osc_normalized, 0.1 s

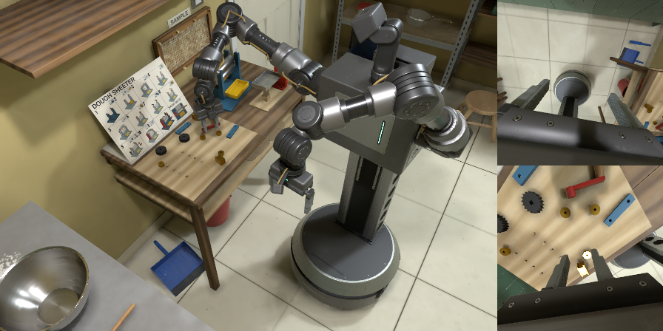R 311 -566 134, 0 -1 -100, -93 36 0, 41. L 528 7 328, 0 0 -100, 0 -100 0, 110. Base. Camera 1096 406 1213, -49 -48 -73, -66 75 -5

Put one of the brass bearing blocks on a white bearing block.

[0.071, 0.114, -0.035, -0.003, 0.009, 0.066, 0.26, 0.000, 0.000, 0.000, 0.000, 0.000, 0.000, -1.00, 0.000, 0.000, 0.000]
